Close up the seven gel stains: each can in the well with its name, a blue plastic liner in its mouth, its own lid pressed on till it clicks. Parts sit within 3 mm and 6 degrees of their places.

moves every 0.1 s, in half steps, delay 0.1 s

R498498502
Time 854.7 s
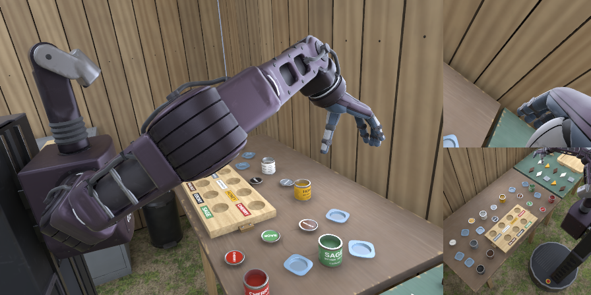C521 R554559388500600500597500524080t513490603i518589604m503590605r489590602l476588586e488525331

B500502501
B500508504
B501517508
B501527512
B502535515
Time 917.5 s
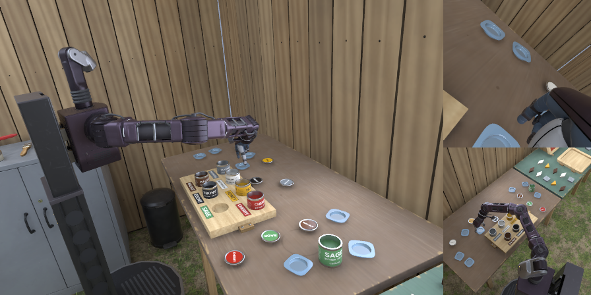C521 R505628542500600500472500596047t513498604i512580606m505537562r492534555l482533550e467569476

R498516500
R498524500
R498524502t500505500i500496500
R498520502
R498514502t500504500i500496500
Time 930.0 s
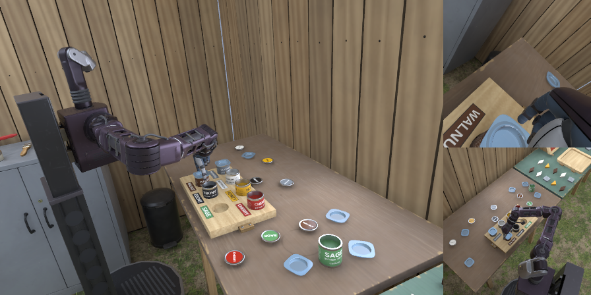C521 R464620503500600500465500594047t513499604i512580605m505536562r492534555l482533550e438568429

R497470516i500501500
R495470532
R491482562
R490492586
R487500603500498500500e564482564
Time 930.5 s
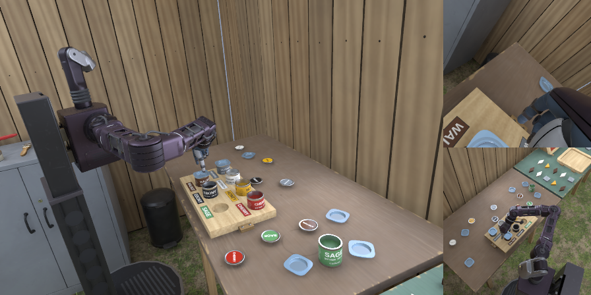C521 R463614511500600500465500594047t513499604i512580605m505536562r492534555l482533550e445566434

R485500611e568476577
R484500615e566476587
R484500615e561478592
R484500617500498498500
R486498616
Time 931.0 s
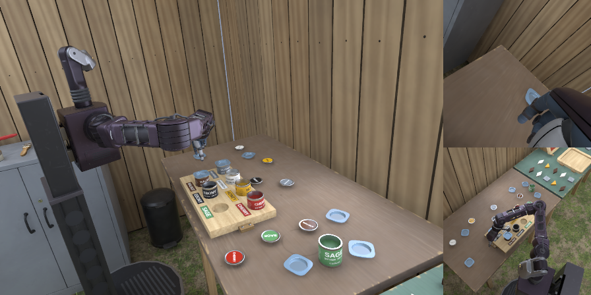C521 R460614539500600500464500593047t513499604i512580605m505536562r492534555l482533550e461560457

R486500616
R486504616e531490608
R485518613502498500500e522494609
R486532609
R488548600
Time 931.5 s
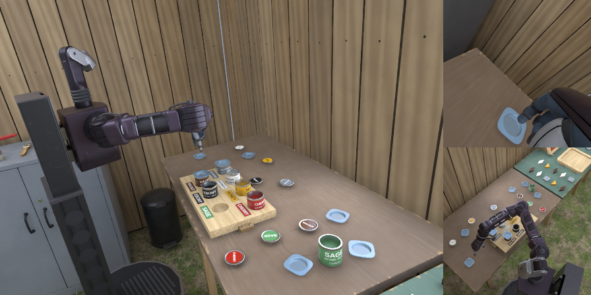C521 R456617567499600500462500592047t513499604i512580605m505536562r492534555l482533550e468559485

R488558587
R491552563
R495538544
R498518520
R498506508
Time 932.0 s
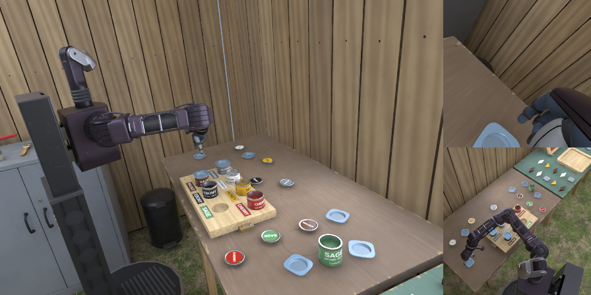C521 R454628584499600500462500592047t513499604i512580605m505536562r492534555l482533550e468565500

hold
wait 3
R496498497
hold
hold
hold
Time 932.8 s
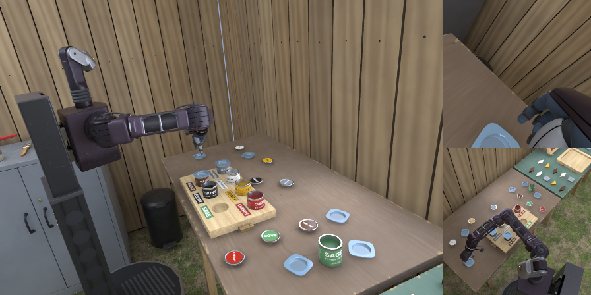C521 R454628584500600500462500592047t513499604i512580605m505536562r492534555l482533550e468565500

R498508502
R498518502
R498524500500498500500
R498524500t500502500i500497500
R498520500t500503501i500496501m500500499r500500499
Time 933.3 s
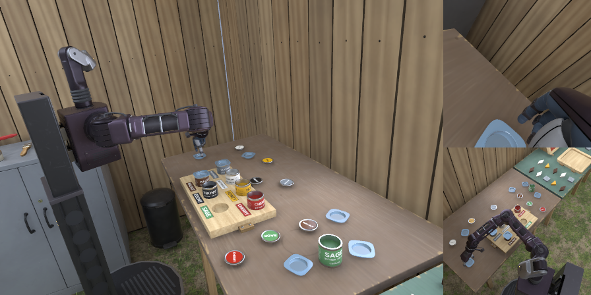C521 R454633584499600500461500592046t513499604i512580605m505536562r492534555l482533550e468568501

R498516502t500504500i500496500m500501500r500500501
Rt500503500i500497500m500500499r500500499
Rt500502500i500498500m500500499l500500499
Rt500501500i500498500m500499500r499500500l500500501
Rt500502500i500497500m500500499r500500499l500500499
Rt500504500i500495500m500500501r500500501l500500501
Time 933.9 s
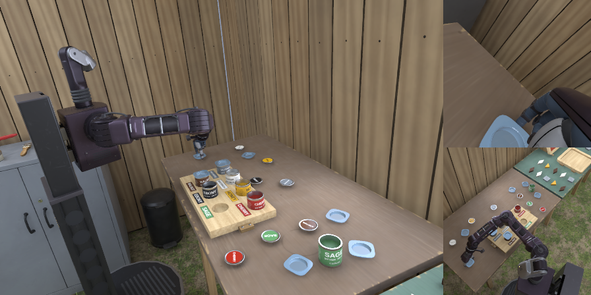C521 R454635585499600500461500592039t513504605i513574605m505536561r491534555l482533550e468569501

Ri500495500
Rt500501500i500498500
R498492500m500500499r500500499l500500499
R498478498e501480494
R505454485t500503500i500498500m500500498r500500498
R516430464
